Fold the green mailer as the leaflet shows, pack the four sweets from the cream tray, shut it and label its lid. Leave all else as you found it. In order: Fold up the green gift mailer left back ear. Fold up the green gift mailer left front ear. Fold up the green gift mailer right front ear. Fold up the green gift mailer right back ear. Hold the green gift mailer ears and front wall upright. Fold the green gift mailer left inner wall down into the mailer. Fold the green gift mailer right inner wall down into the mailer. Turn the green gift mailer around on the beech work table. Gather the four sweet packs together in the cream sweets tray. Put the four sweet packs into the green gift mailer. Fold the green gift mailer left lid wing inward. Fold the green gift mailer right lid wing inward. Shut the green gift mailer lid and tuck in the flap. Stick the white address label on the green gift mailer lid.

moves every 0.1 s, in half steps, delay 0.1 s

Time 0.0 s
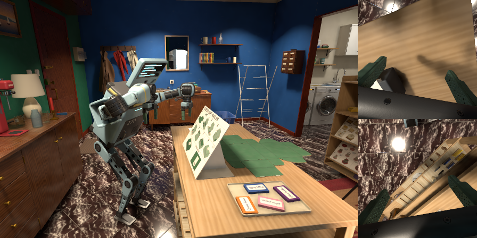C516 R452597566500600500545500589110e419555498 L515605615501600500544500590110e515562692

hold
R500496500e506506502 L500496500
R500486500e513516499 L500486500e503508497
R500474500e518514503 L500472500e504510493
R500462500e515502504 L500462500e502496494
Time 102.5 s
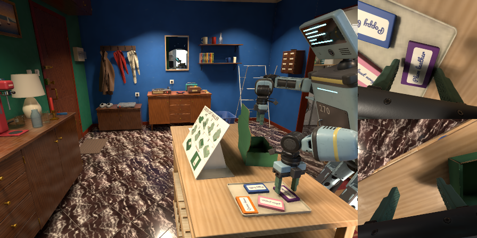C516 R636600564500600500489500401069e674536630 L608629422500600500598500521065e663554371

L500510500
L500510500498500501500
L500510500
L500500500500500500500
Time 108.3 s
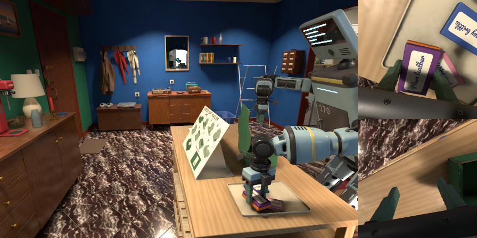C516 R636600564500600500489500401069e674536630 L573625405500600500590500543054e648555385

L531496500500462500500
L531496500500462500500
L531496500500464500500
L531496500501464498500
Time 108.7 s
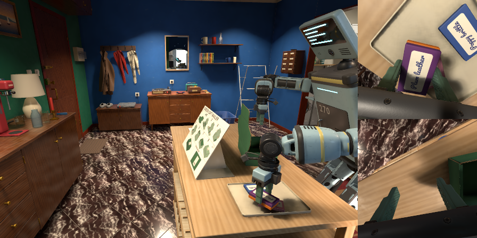C516 R636600564500600500489500401069e674536630 L580624405500600500575500567054e653554379

L533496501501464498500
L533496501500464500500
L531498500500464500500
L531498500500464500500
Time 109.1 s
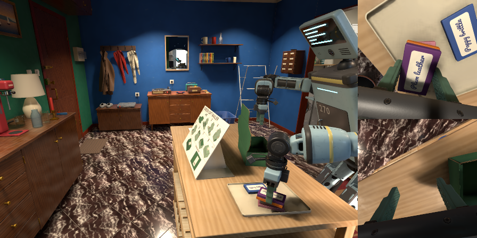C516 R636600564500600500489500401069e674536630 L586623405500600500556500583054e657554376

L529496500501466498500
L519496499501478498500
hold
hold
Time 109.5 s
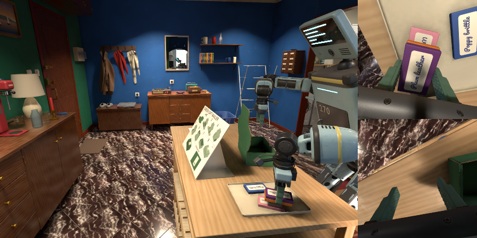C516 R636600564500600500489500401069e674536630 L592623405500600500535499594054e661553372

hold
L479512509499502502500
L462522516
L473524513
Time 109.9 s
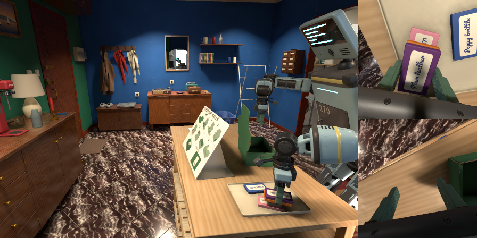C516 R636600564500600500489500401069e674536630 L589625406500600500536500593054e657555376

L491518504
L501510498
L502504499500500500510
hold
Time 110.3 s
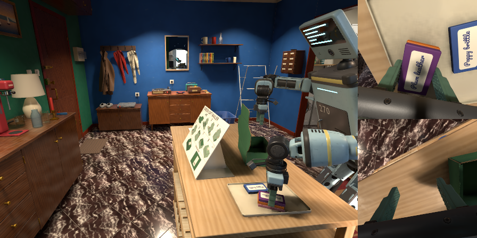C516 R636600564500600500489500401069e674536630 L587628407500600500536500593054e656556377

hold
hold
L500502500
L499516502
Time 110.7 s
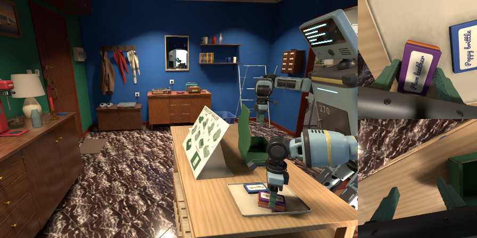C516 R636600564500600500489500401069e674536630 L587628407500600500536500593064e656556377

L501530504
L501524502
hold
hold
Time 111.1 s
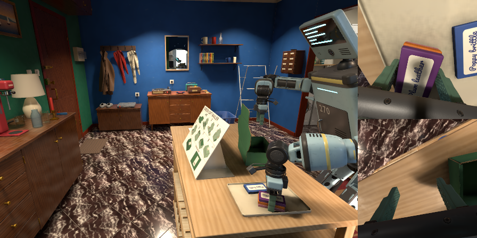C516 R636600564500600500489500401069e674536630 L587633407500600500536500593064e656558378

L500500500500500500481
L500500500
hold
hold
L499496502
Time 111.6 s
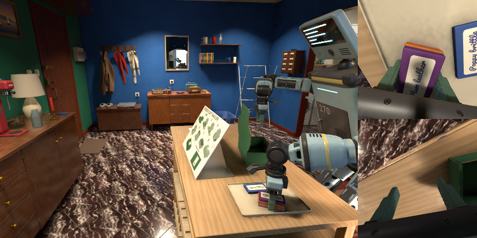C516 R636600564500600500489500401069e674536630 L587633407500600500536500593054e656558378

L500478508500496500500
L501460517500490500500
L500466535500480500500
L501482554500470500500
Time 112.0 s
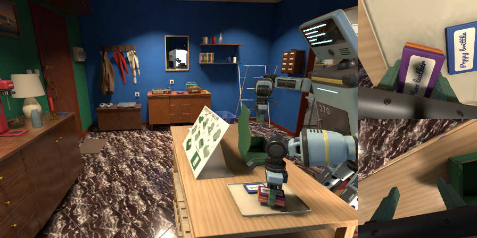C516 R636600564500600500489500401069e674536630 L587627411500600500528500596054e655556378

L500490565500464500500e478498521
L500490565500462500500
L502490565500464500500
L502492559500466500500
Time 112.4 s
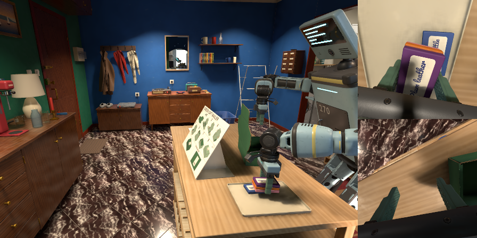C516 R636600564500600500489500401069e674536630 L587625426500600500500500600054e650557383

L500496535500480500500
L501498513500494500500
hold
hold
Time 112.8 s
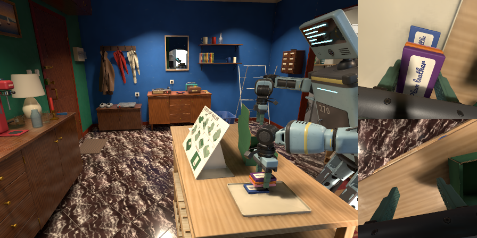C516 R636600564500600500489500401069e674536630 L588625431500600500491500600054e649557385

L478510496
L459522497500498500500
L469524500
L488518499
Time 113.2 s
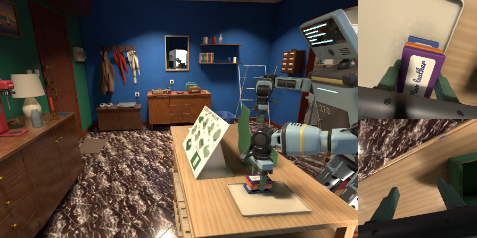C516 R636600564500600500489500401069e674536630 L582628430500600500490500600054e647559388

L501508498
L502504501500500500510
L500500500
L500500500
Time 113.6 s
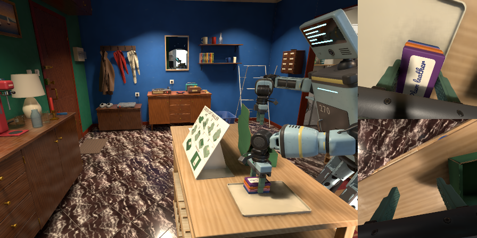C516 R636600564500600500489500401069e674536630 L582630430500600500490500600064e646560389

hold
L500502500
L501512498
L501520496
L501516496
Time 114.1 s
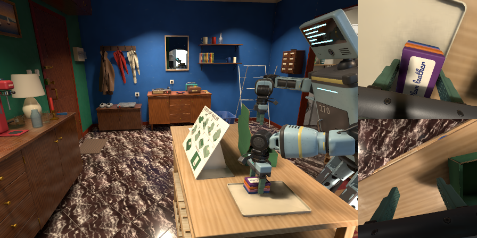C516 R636600564500600500489500401069e674536630 L582631430500600500490500600064e646561389

L501504498500500500480
hold
hold
hold
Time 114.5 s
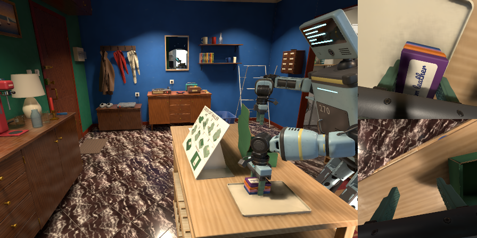C516 R636600564500600500489500401069e674536630 L582633429500600500490500600054e646561389

L499494502
L499468502
L498438501
L500412500
L502402501500502500500
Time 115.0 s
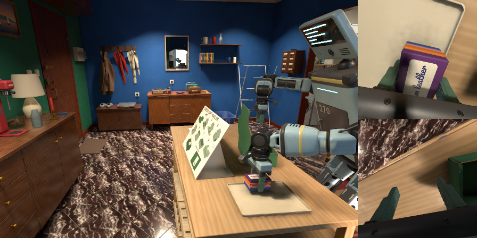C516 R635600564500600500489500401069e674536630 L582624429500600500490500600054e646556387

L510408507500506500500
L521424514501514498500
L537444525501524498500e506472487
L550460535500532500500
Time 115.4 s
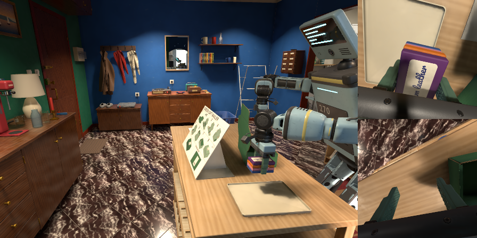C516 R636600564500600500489500401069e674536630 L584607431500600500496500600054e647551385

L563476543500538500500
L570484547501542498500
L572488547501546498500
L571490549500546500500
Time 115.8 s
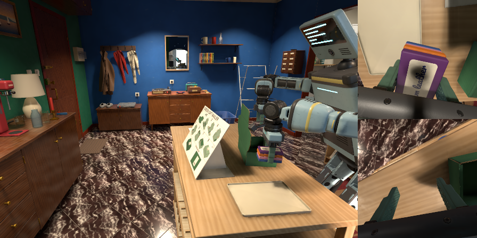C516 R636600564501600500489500401069e674536630 L597601440500600500524500597054e649548382

L568492554500546500500
L561492557501546498500
L553494563501546498500
L544496564501546498500
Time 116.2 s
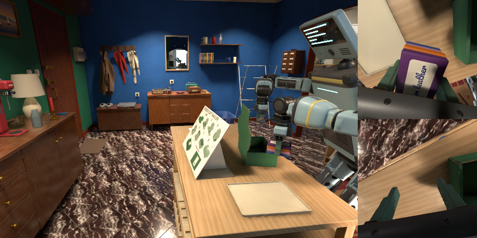C516 R636600564500600500489500401069e674536630 L614599453500600500560500580054e647549385

L536496570500546500500e465498544
L529496575500546500500e462498554
L519498580501546498500e459502563
L511500586502546499500e461504572
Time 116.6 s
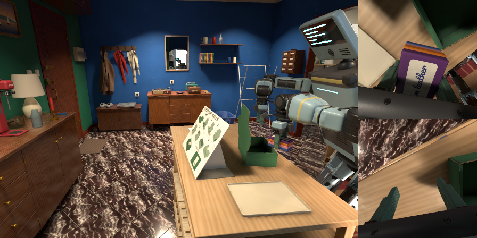C516 R636600564500600500489500401069e674536630 L621598469500600499584500554054e638549397

L504504588502546501500e461504578
L499502591502546501500
L497504593500546500500
L495500592499546502500
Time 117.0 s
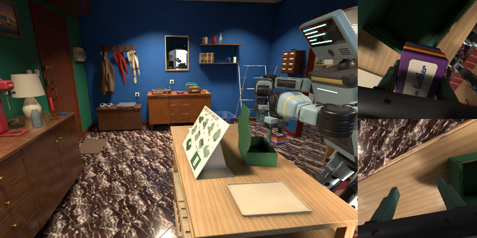C516 R636600564501600500489500401069e674537630 L622599489501600500598499521054e630550415

L497504593502546501500
L497504584502542501500
L500502552502526501500
L500498516
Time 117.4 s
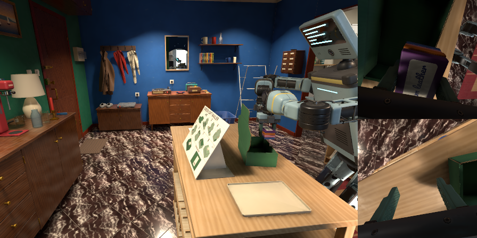C516 R636600564500600500489500401069e674537630 L621600508500600500599500488054e627550432

hold
hold
hold
L496502501
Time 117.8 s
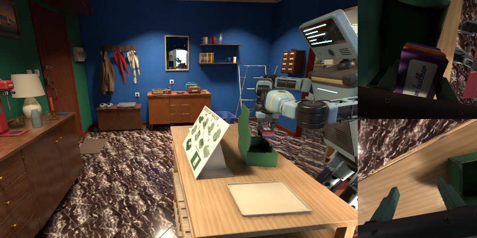C516 R636600564500600500489500401069e674537630 L621600508500600500599500487054e628550431

L472518504
L450538509
L457556506
L476566504499498502500
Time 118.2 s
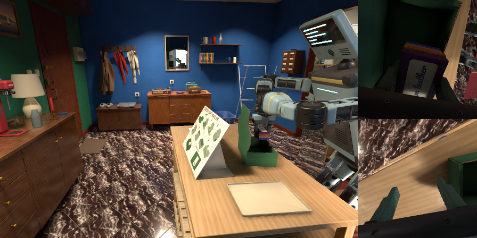C516 R636600564500600500489500401069e674537630 L614606510501600500599499488054e628554434

L491572502
L496572501
L496572499
L496570499
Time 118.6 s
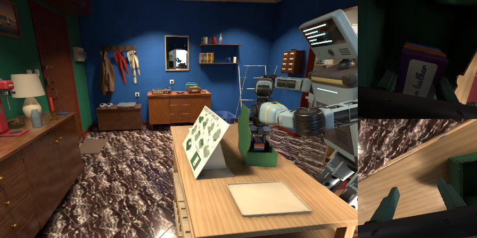C516 R636600564500600500489500401069e674537630 L611623510500600500599500488054e630562436

L498552499
L500530500
L502514501
hold
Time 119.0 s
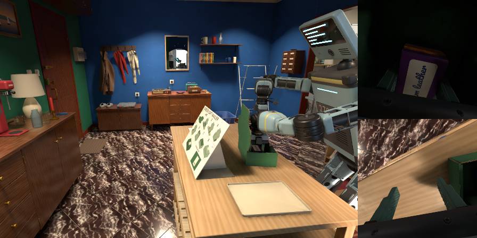C516 R636600564500600500489500401069e674537630 L611633510500600500599500488054e631566436

hold
hold
L500498500500500500500
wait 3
R491488502490520491500 L500500500500500500511
R481478503478542483500 L500494500
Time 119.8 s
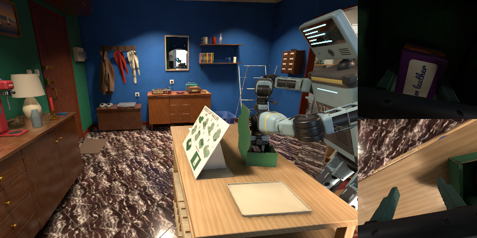C516 R635600564501600499487499401069e675537630 L611633510500600500599500488054e631566436

R476474504474548480500 L502462501501500498500
R477474502474548480500 L502426501
R477474502476548481500 L502412499
R475474501476548481500 L504410499
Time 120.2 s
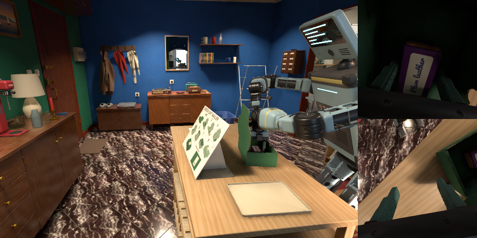C516 R630594565512597478451486414069e677538632 L611622510500600500599500488065e629559435

R473472501474548480500e512500508 L504410501
R472472503474548480500 L502414494502502499488
R472472503474548480500 L491444460518502497500
R472472503474548480500 L480476424535500495484
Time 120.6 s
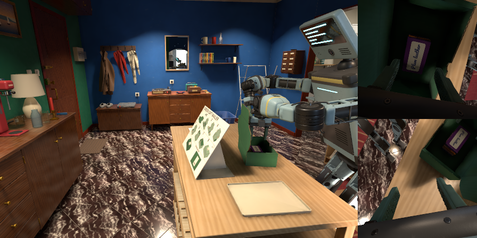C516 R624588566514588455421482441069e680539634 L612603509500600503599500487053e628552428

R471470500476548481500 L470488406541498493500
R471470500476548483500 L471486404541500493488
R470472502474548482500 L472486407541500495500
R468472501474544482500 L474486409543500495488
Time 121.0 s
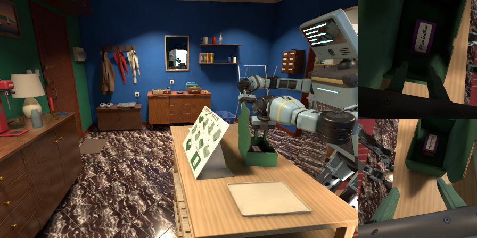C516 R618582566505576436403487478069e684540636 L606600488505594533599500487029e639557398

R462472494473540484500e507500504 L472484407543500494500
R459476482471536486500 L470484406541500493490
R450480463467524491500 L468484408541500495500
R443486444466512497500 L466484414541498495495
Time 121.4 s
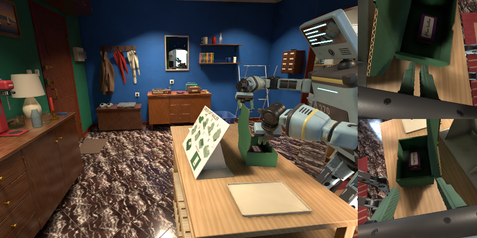C516 R609576563492561421400498508069e683542636 L600596468508579561599500487005e653560381

R437490430465506500500 L452488441543498494500
R439492429463502504500 L436492476545500494500
R461496456476500504500 L425498508543502494500
L421502530541500495500
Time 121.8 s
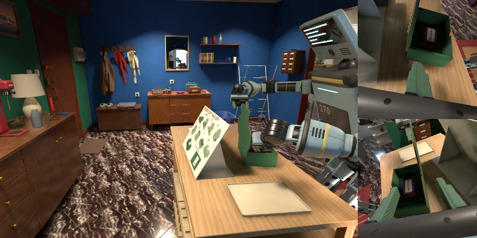C516 R596574549489539408401501512069e673551628 L588593457511554584599499488000e652567385

R500498500 L441502531532500497500
L474502518
hold
hold
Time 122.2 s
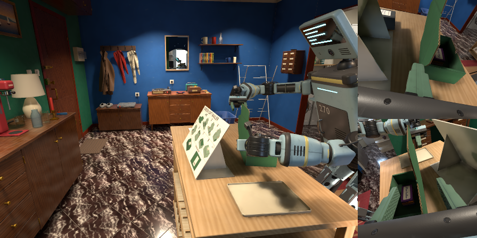C516 R596573548489537408401500512069e673551628 L578594462512537592599499487000e646570394

L500500500
R498502485500500500494
R495502457
R494504434500500500491e473496478
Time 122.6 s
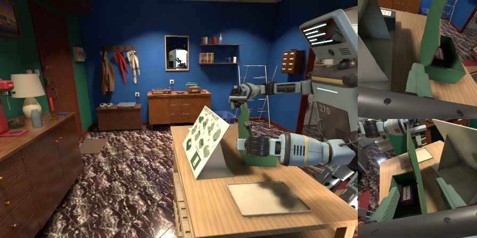C516 R596574546489537408401500512063e671551626 L578594462512537592599499487000e646570394

R491504429
R492504431500500500494
R492504431
R494502446502500501474 L504500514
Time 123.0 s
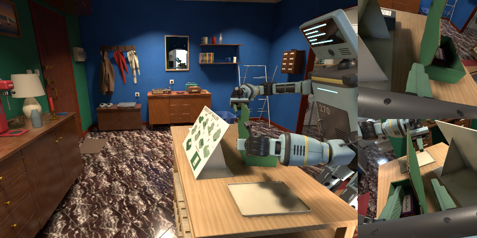C516 R594575530489537408401500512050e664551620 L578594462512537592599499487000e646570394

L509498534500498500500
R499500498500502500464 L516498548
L522498548499498502500
L531500536499500502516e514502481
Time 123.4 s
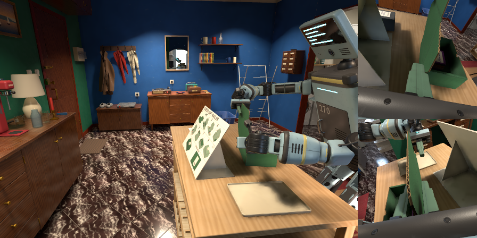C516 R593575525488538408401500512010e663551618 L580593468511537592599499488000e647571394

L545500519
L543498516500500500536
R500500500 L530498527
L516498540502500501530
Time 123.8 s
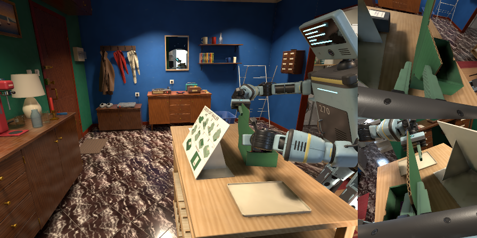C516 R594575525490538408401500511002e663551618 L588593475510538592599500489037e651572389

L509500550
L510500555501500498486
L511500555
L506500552500500500461
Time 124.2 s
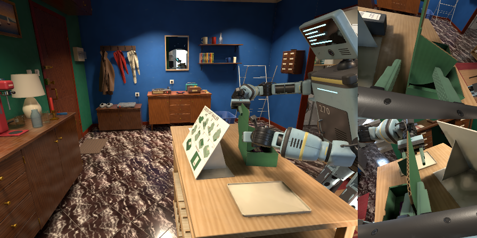C516 R593575525489538408401500512002e663551619 L591593485511538592599500488053e649574393

L495500546
L486500535500500500478
L491500524
L494500513500500500490
